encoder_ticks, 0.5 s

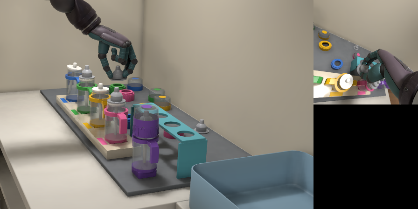R joints 21 14 15 106 -31 21 36, 578 -82 992, 11 -3 -99, 94 -31 11, 22, tips 15 27 124, 24 64 125, 7 64 125, -10 43 56, -22 42 51. Torso joints 598. Base. Camera 102 -1340 1315, 41 87 -29, 91 -41 4
2283,2203,2214,3249,1696,2284,2453,22,15,27,124,24,64,125,7,64,125,-10,43,56,-22,42,51,598,0,0,2048

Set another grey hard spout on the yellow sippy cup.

2216,2150,2197,3330,1636,2278,2555,8,16,35,122,23,59,124,6,61,124,-10,42,56,-21,42,51,598,0,0,2048
